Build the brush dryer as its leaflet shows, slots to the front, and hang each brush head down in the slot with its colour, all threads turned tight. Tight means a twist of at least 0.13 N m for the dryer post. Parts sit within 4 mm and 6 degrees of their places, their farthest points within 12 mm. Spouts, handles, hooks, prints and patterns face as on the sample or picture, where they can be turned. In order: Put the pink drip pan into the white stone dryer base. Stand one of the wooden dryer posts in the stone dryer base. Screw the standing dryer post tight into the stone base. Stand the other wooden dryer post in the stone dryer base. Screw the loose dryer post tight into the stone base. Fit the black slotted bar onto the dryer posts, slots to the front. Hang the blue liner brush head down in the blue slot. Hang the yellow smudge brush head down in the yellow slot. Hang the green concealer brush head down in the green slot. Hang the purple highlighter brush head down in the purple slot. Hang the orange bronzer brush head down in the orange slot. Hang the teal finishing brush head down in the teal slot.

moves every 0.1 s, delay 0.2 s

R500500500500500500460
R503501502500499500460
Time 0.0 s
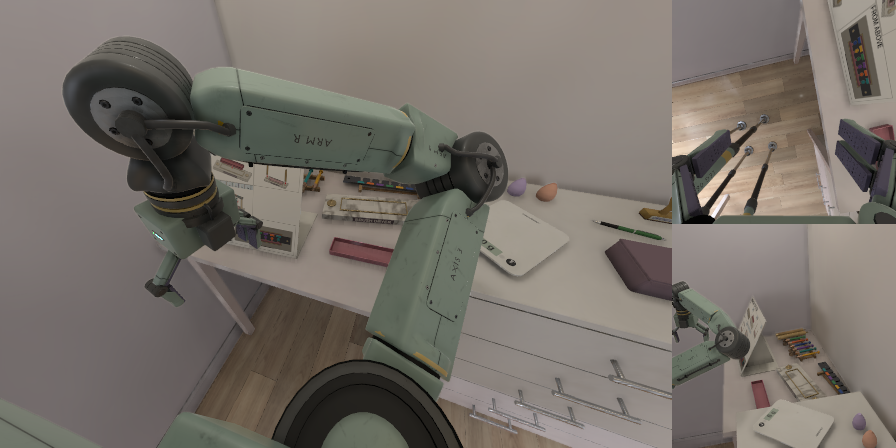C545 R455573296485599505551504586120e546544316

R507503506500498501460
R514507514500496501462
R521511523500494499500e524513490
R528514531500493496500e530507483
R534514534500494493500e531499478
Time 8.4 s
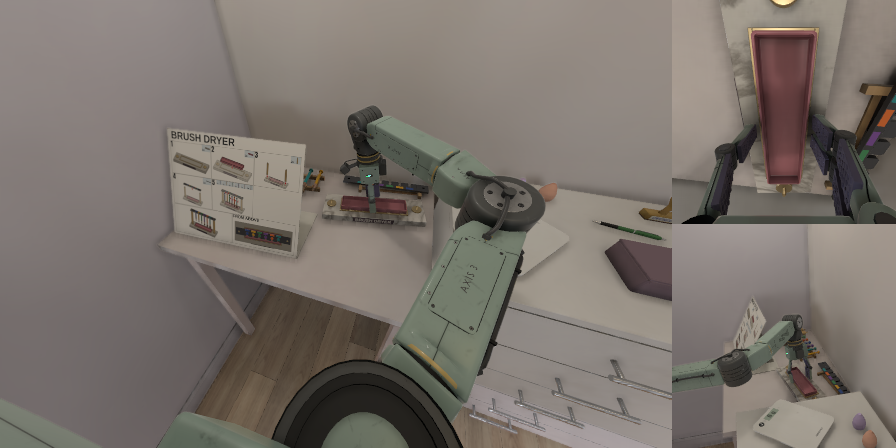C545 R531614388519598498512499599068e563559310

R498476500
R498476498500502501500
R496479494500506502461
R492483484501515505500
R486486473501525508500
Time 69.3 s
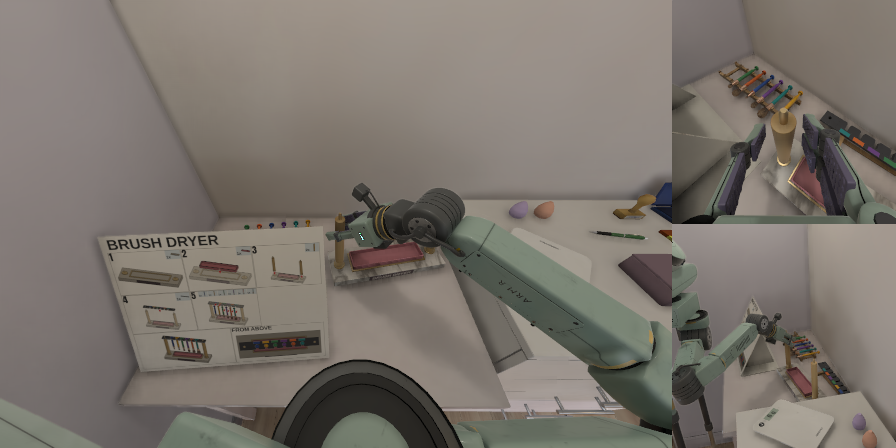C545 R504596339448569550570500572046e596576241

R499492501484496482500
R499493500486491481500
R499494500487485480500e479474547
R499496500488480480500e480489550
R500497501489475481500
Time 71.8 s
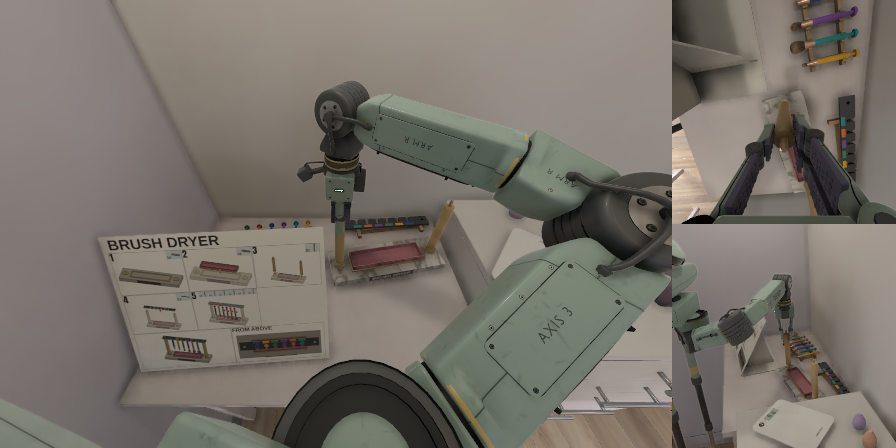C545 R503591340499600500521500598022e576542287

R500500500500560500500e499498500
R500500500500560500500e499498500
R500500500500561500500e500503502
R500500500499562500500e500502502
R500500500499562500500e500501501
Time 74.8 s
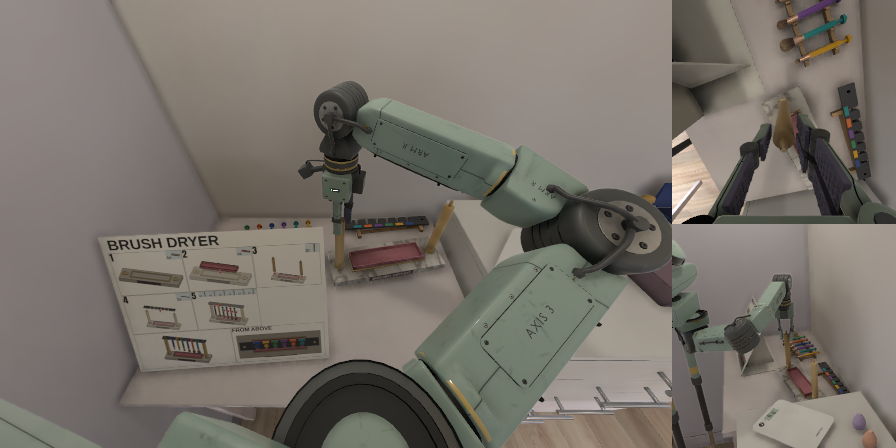C545 R503591340500600500516500599031e577550291

R500500500500439500500e500500500
R500500500500440500500e500500500
R500500500500440500500e500499499
R500500500500439500500e500502501
R500499500500439500500e500499500
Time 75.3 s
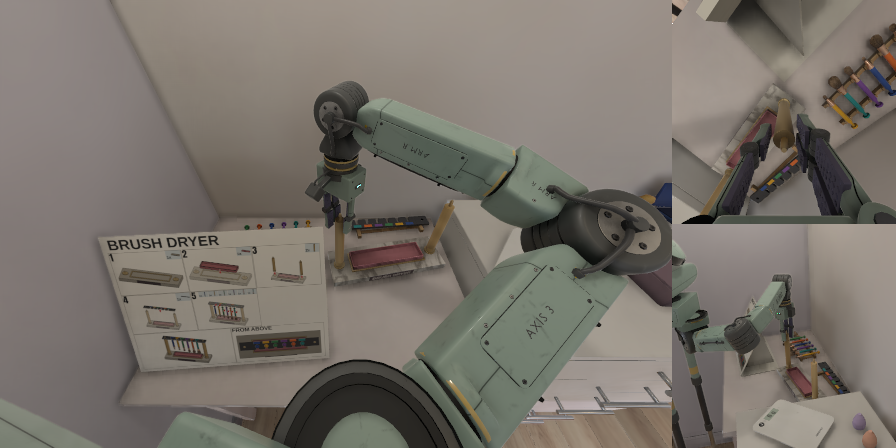C545 R503591340500600500418500558031e577550291

R500500500500441500500e500502501
R500500500500449500500e500497498
R500500500500460500487
R500499500500477500500e500501501
R500500500500489500500
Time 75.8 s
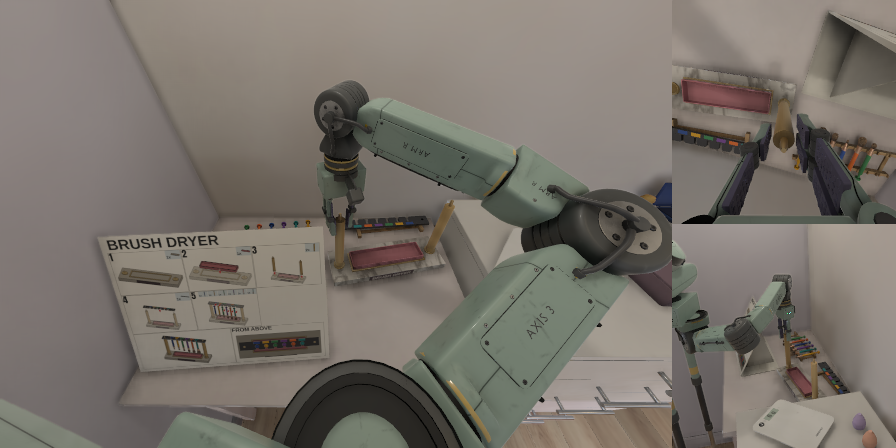C545 R503590339500600500408500461031e577550291

hold
hold
hold
R500500500500500500495
hold
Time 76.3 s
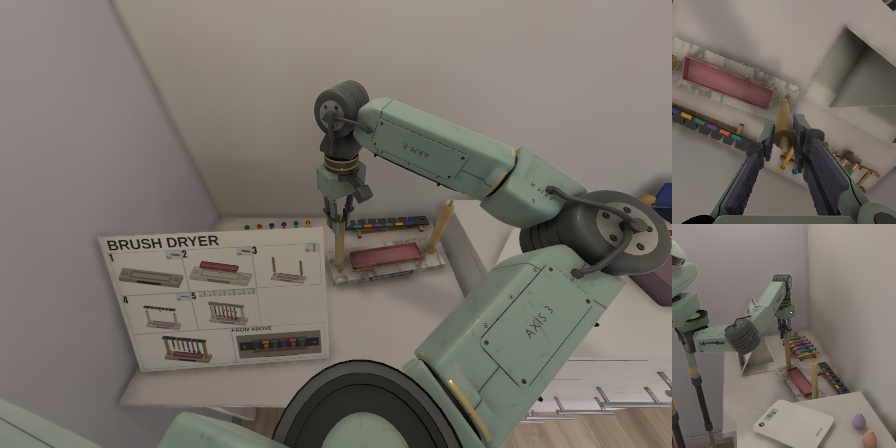C545 R503591340500600500415500447022e577551291

hold
R500500500500516500500
R500500500500532500500
R500501500500546500500
R500501500500556500500
R500501500500561500500e497484492
R500501500500562500500e498491496
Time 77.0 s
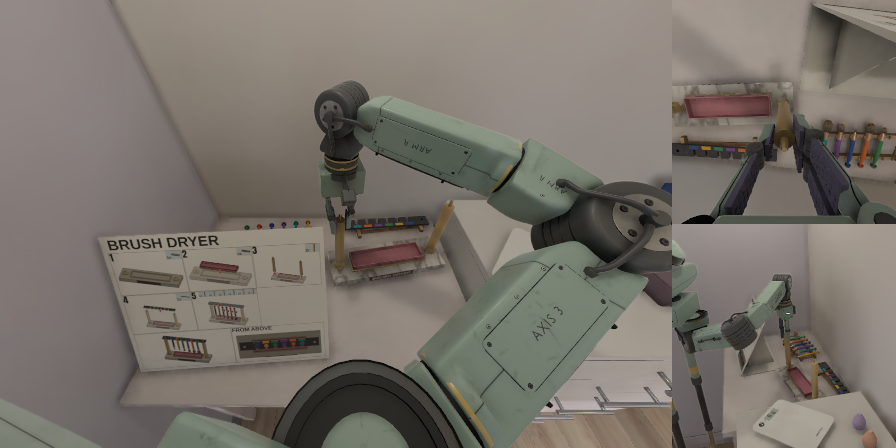C545 R503591340500600500400500495022e577547289

R500501500500560500500e499497499
R500501500500562500500e500503502
R500501500500560500500e499499500
R500501500500561500500e499499500
R500501500500561500500e500503502
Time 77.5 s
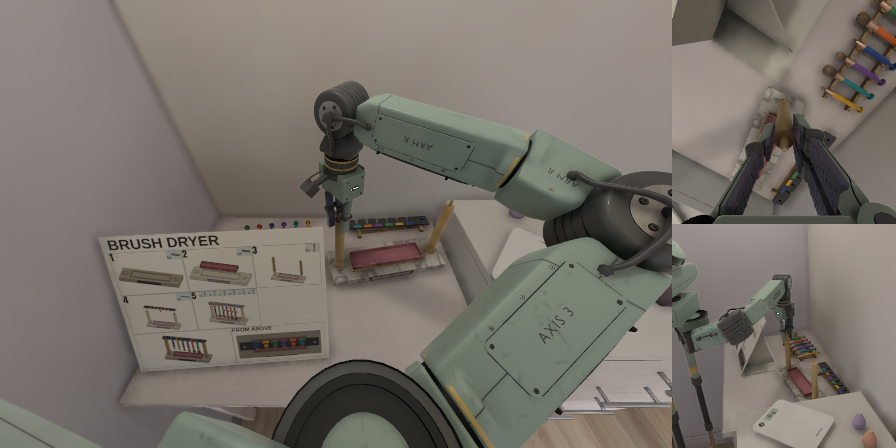C545 R503591339500600500452500588022e576542287

R500501501499562500500e500502502
R500501501500561500500e500501501
R500501500500561500500e500502501
R500501500500561500500e500500500
R500501500500561500500e500501501
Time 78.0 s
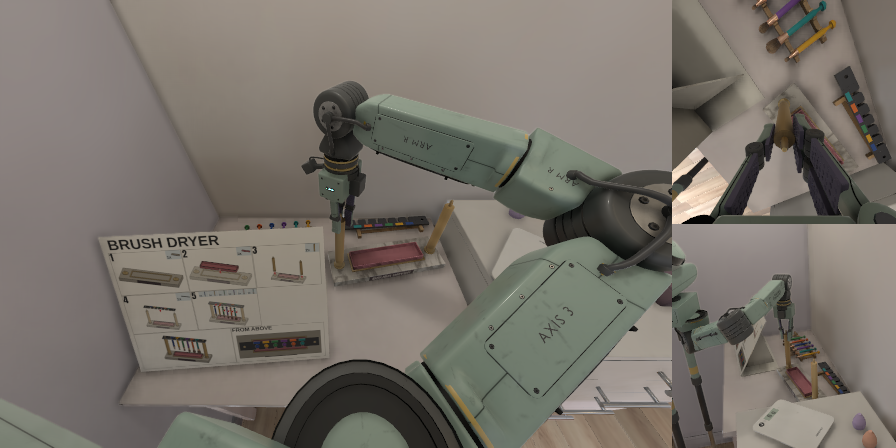C545 R503591340500600500557500582022e576542287

R500501500500562500500e500501501
R500501501500561500500e500499500
R500501500500562500500e501502501
R500501500500561500500e500499499
R500501500500561500500e500499499
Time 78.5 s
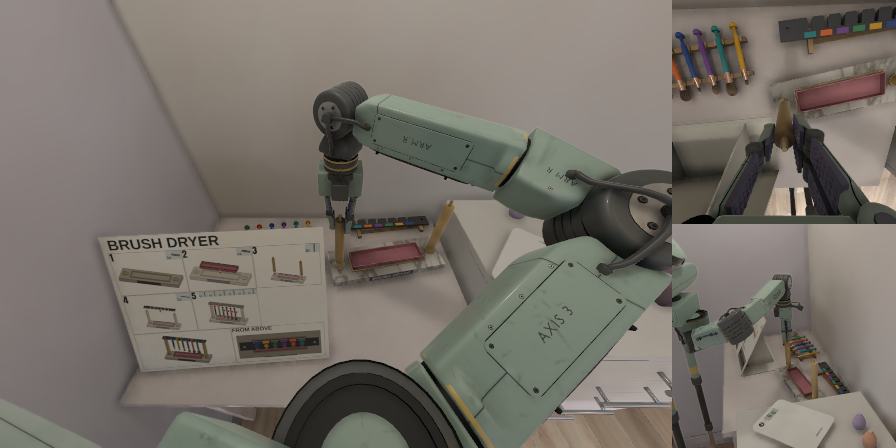C545 R503591340500600500599500485022e576542287

R500501500500562500500e501503501
R500501500500561500500e501500499
R500501500500560500500e501500499
R500501500500552500500
R500501500500538500510e498491495
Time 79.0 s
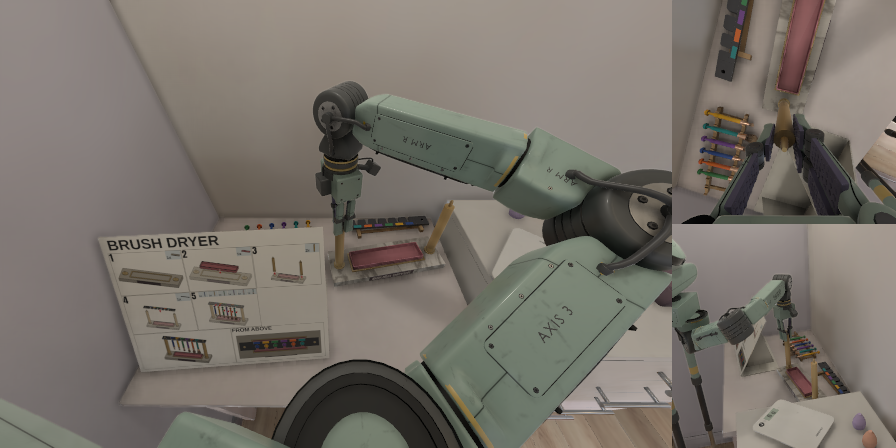C545 R503591340500600500530500405022e576542287

R500501500500508500509
R500501500500478500500
R500500500500456500500
R500499500500445500500
R500500500500439500500e504529514
